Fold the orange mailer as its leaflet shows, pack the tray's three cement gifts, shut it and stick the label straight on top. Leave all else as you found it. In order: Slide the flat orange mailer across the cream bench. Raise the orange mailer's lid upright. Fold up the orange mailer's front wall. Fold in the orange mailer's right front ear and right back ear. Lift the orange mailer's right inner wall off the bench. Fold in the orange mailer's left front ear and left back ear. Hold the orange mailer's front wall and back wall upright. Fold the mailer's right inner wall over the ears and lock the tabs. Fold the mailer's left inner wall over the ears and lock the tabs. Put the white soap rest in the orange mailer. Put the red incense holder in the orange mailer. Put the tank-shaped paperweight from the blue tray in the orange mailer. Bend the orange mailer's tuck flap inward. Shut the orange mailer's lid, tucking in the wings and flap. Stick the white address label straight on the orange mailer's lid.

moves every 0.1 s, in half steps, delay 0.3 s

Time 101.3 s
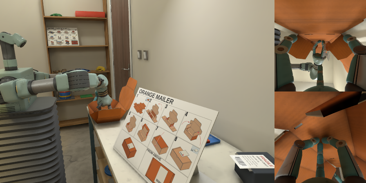C513 R451607547512597522428493569009t500489646i511507646m489506647e433536467 L435597588525550417576543549135t500576646i565462647m435462646e354560656

R500536498i512504507 L502502500
Rt500498501 L504502501
Rt500498501
Ri513504507
hold
Rt500498502
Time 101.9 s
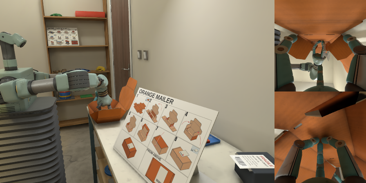C513 R450607547512597522428493569008t500488646i510506646m489506647e433536467 L436598588525550417576543549135t500576646i565462647m435462646e354561656

hold
Lt500503500i503498500m497498500
Rt500497501 Lt500511497i510494497m490494497
Ri514504507 Lt500520492i516490492m483491492
Lt500523487i521488486m479488486
Rt500497502 Lt500522485i521488485m479488485
Lt500515488
Ri515505508 Lt500507493
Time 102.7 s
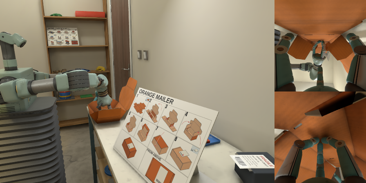C513 R450607548512597522428493569008t500488646i510506646m489506647e433536467 L436598588525550417576543549142t500587643i574457644m426457644e354561656

hold
hold
Ri515506507 L506500491
L507500481
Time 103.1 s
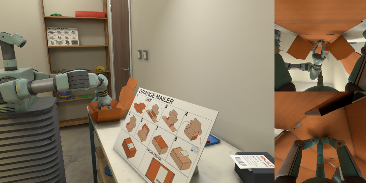C513 R450607548512597522428493569008t500488647i510506646m489506647e433536467 L436598588525550417576543549142t500609628i594446630m406446630e354561656

Ri516507507 L512500468
L513498460
Rt500498501 L516498454498500500500
L516498454
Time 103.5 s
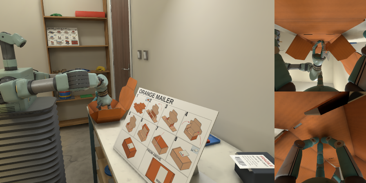C513 R450607548512597522428493569008t500487647i510505647m489506647e433536467 L436598586525550417576543549142t500608627i595445629m405445629e355561655

L516500452
Ri517507507 L516500454
Ri517508507 L513500458
L510498467
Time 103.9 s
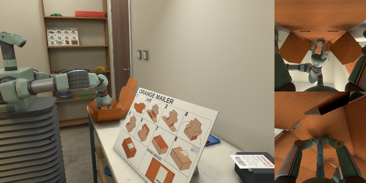C513 R450607548512597522428493569008t500488647i510505647m489506647e433536467 L438598579525549417576543548142t500608627i595445629m405445629e358561653

L508498479
Rt500497501 L504498489498500500500
Ri517508507
Lt500501500
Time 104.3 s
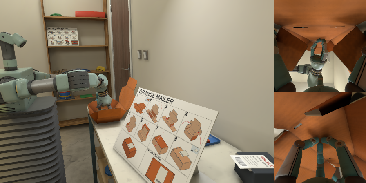C513 R450607548512597522428493569008t500488647i510506646m489506647e433536467 L440598573525549417576543549142t500609627i596445628m405445629e362562651

Ri518508507
Li497499502
Ri518508507 Lt500499500i498499501m508505505
L503494496496498499500i498500501m511506508
L502490500494498499500m511506508
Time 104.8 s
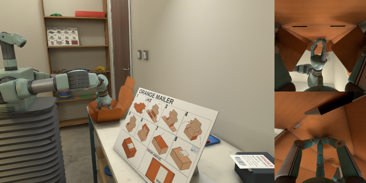C513 R450607548512597522428493569008t500488646i510506646m489506647e433536467 L440598573525549416577543548142t500610627i597445627m405445629e362562651

Ri518508508 L502484502492498499500t500497503i494502506m504502503
L501482504492498499500t500496503i493502505m502501501
L501480504490498498500t500493505i491503507m503502502
L501478504490500496500t500495504
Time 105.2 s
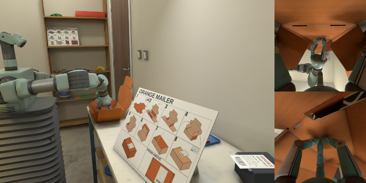C513 R450607548512597522428493569008t500488646i510506646m489506647e433536467 L440597573525547416577544547142t500608627i597446628m415451637e362562651

Ri519508508 L499478506490500496500t500495503i493502505m504502502
R503536496499500504500t500496502 L499480506490500496500t500496503i493502505
R503536496496500510500 L499480508490498498500t500496503i493503505m504502502
R503536496495498515500 L501482508492498499500t500496503i493503505m504502502
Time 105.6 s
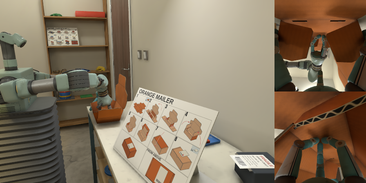C513 R450607548512597522428493569008t500488646i510506646m489506647e433536467 L440594574526543413577545545142t500604631i593448631m418453638e361563651

R502534498492496523500 L501480508492500497500t500496503i493504505m505503503
R502534498491494529500t500495503 L501482506492500497500t500495503i492505505m505503503
R502534498491494531500i520507508 L499484504t500494504i492505505m506504503
R500534498491494531500 L500488502496500499500t500493504i491505505m507504503
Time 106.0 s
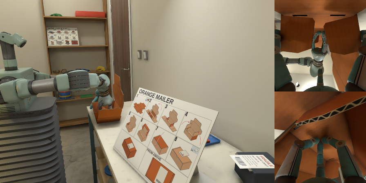C513 R451607547507598520428490568008t500489646i510507646m489506647e433536468 L440591575527538411578546543142t500600633i588449634m423455641e359564652

R498534500491494531500t500493504i520505508 Lt500487508i485509508m513507506
R496532499490494533500t500492504 L500496500498500500500t500486508i484509509m513507506
R494532499490494533500t500491505i520504507 Lt500486508i485509508m512507505
R494532499490492533500t500490505i520503506 Lt500487506i484510508m509505503
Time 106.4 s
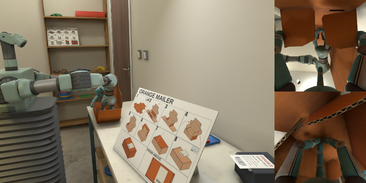C513 R452607547489598515428482567007t500491645i510509647m489506647e433537473 L440589576527535410578546542142t500596637i583452637m430459644e358565653

R492534499490492533500t500489505i518502504 L501496494t500492504i489508507m500500501
R490534498491492531500i512501502 Lt499495503i493507505m494497499
R488532498491494529500t500487506i494498497 Lt499496502i495506504m490495497
Ri485496494m500499500 Lt499496502i496506503m490495496
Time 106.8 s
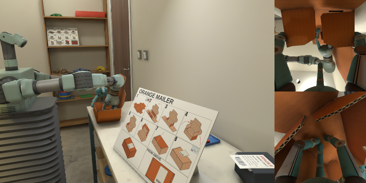C513 R452607547473596510430473566014t500491645i522511653m489506647e433539481 L440589577528534410578546542142t500590641i579453640m443467650e357565653

R484532497498498510500t500485507i484496494 Lt499494503i497505503m492495497
R482532497503500494500t500484507m499499500 Lt499494504m494496498
R482530497506502479500t500483508 Li497504503m495497498
R482530497509504469500t500482508i498499499 Lt500494504
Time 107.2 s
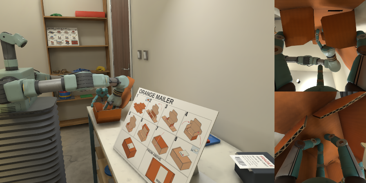C513 R453607547462592506432468566011t500492644i518508650m490507646e432541489 L440589577528534410578546542142t500597638i582451638m433462647e357565653

R482530497510506463500t500481508m499498501 Lt500494503
R482528497512506466500t500480508 Lm498499499
R484528499511506471500m498498501 Lt500498500i496502502
R488528498507504481500t500480508i499501500 Lt500499500
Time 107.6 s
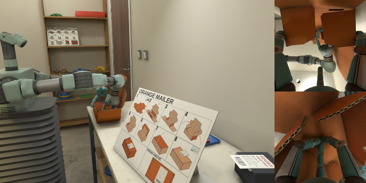C513 R452608547477597510429476566006t500492644i512506647m490507646e433539482 L440588576528534410578547542142t500595640i583453639m428458645e357565653

Rm500501500
Rt500481508
Ri499502501
Ri500502501
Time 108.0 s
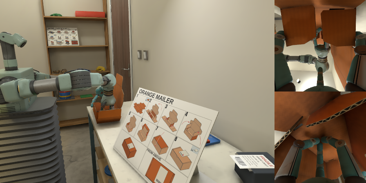C513 R451607547494598517428485567007t500490645i511505646m489505647e433537472 L439588576527534410578547541142t500593640i582453639m426457644e357565653

R494530499502500502500i500502501
Ri500503501
hold
Ri501502502
R494528499500500502500t500476508i506504502m496502500
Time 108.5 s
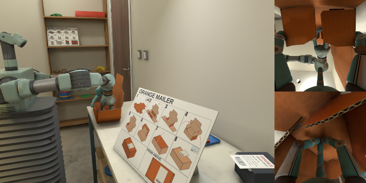C513 R451607547496598517428485567007t500490645i510505646m489506647e433536472 L439588576527534410578547541142t500593640i582453639m426457644e357565653

R494518497500500500500t500465506i515509501m489506500
R494504497501500496500t500454503i525515500m482510500
R497482495503502492500t500445500i533519498m478513500
R500460490504504489500t500451499i520511499
R498436489508506491500t500467497i507503500
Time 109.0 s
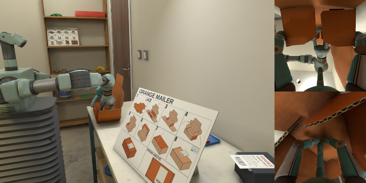C513 R451607548496598517428485567014t500487645i513509647m486508647e433536471 L439588576527534410578547541142t500593640i582453639m426457644e357565653

R492412490511508496500t500505500i497497501
R486396487515510507500t500515501i488492498m511494497
R485390481520514516500t500530499i475485492m526485490
R489392468521516520500t500504500i501500500m498501500
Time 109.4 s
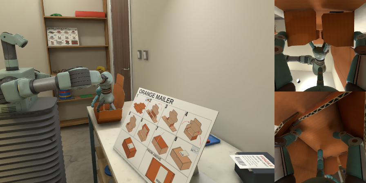C513 R451602547501598519428488568086t500433645i540524646m465520647e432532469 L440589576527534410578547541142t500593640i581453639m426457644e357565653

R494402452523516522500t500505501m489506503
R504416432523516522500t500503501i513507504
R511432415525516523500
R517446400525518521500
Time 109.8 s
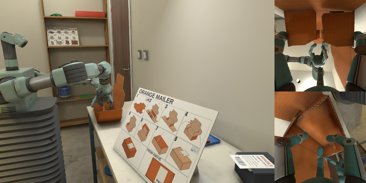C513 R449585545497596528434477572047t500456646i523513643m480512642e430526460 L440588576527534410578547541142t500593640i581453640m426457644e357565653

R521460390525518521500
R525476389525518519500
R528496387525516519500e464538404
R531516390526516517500
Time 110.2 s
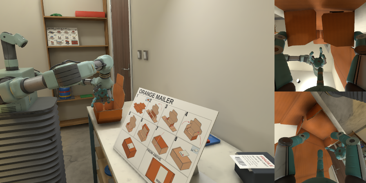C513 R450573533489590542445460573066t500458647i536520647m465520647e427526444 L440589576527534410578547541142t500593640i581453640m426457644e357565653

R535534392527516517500
R537544395527518517500
R536548397526518517500
R532544408522516514500
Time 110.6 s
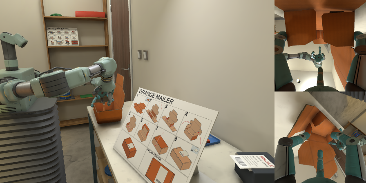C513 R455570514485582556458444571066t500459647i536520647m464521647e421532426 L440589576527534410578547541142t500593640i581453640m426457644e357565653

R525536427519512509500
R514522456
hold
hold
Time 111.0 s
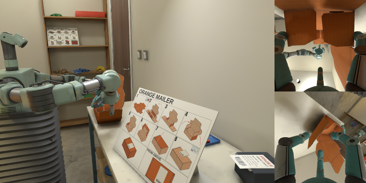C513 R461578498483570569471430565066t500459647i536520647m464521647e414542415 L440589576527534410578547541142t500593640i581453640m426457644e357565653

hold
hold
hold
hold
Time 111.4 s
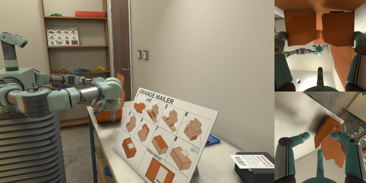C513 R463581492484566573474426562066t500459647i536520647m464521647e412545412 L440589576527534410578547541142t500593640i581453640m426457644e357565653

R497496504
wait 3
R496498501
hold
hold
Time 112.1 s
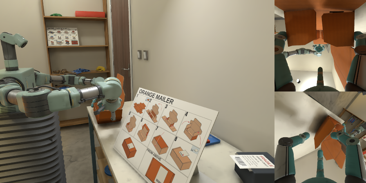C513 R463581493484567573474426562066t500459647i536520647m464521647e412545412 L440589576527534410578547541142t500593640i581453640m426457644e357565653

R505498493502498502500
R513502486
R514518490504498503500
R506534499508498503500
R499546508511498504500
R494550513511498504500
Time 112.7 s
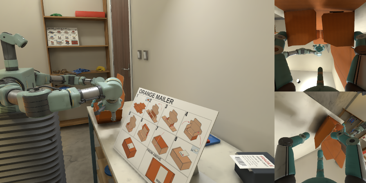C513 R464581492483566573474425561066t500459647i536520647m464521647e413545413 L440589576527534410578547541142t500593640i581453640m426457644e357565653

R491546519512498502500
R489538527510500504500
R486524534506500503500
R481512541
